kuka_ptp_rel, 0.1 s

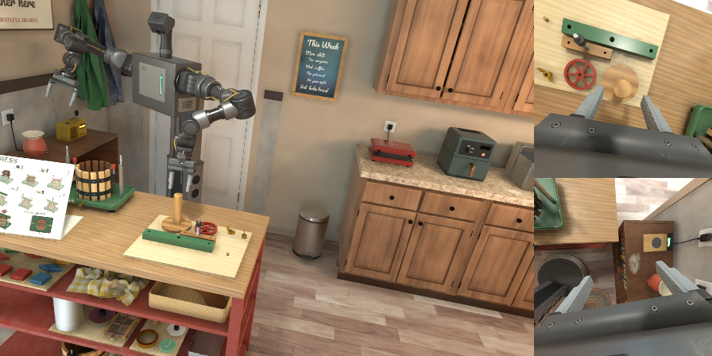R joints 119 53 -106 139 -84 -3 -46, 446 -340 387, 33 -7 -94, 61 -75 27, 110. L joints 99 83 -124 123 -60 -29 -25, 373 525 194, 26 16 -95, 51 -86 0, 65. Torso joints 925. Base. Camera 1378 1687 908, -75 -54 -38, -62 78 13

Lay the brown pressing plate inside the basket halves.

L: PTP_REL {A1 -0.37, A2 -0.12, A3 -0.11, A4 -0.32, A5 0.58, A6 -0.10, A7 -0.33}
